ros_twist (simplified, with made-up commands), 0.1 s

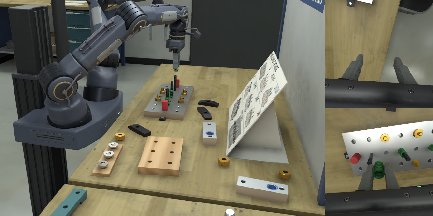R 384 244 150, -1 0 -100, 1 -100 0, 20. L 241 460 223, 0 0 -100, -99 -15 1, 61. Base. Camera 695 -1230 559, -23 90 -38, 97 25 1

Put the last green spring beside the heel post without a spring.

right_twist: {linear: {x: -0.029, y: 0.070, z: -0.060}, angular: {x: -0.04, y: -0.07, z: -0.06}}
right_gripper: {position: 0.011}
left_twist: {linear: {x: 0.000, y: 0.000, z: 0.000}, angular: {x: 0.00, y: 0.00, z: 0.00}}
left_gripper: {position: 0.061}
cmd_vel: {linear: {x: 0.000, y: 0.000}, angular: {z: 0.00}}
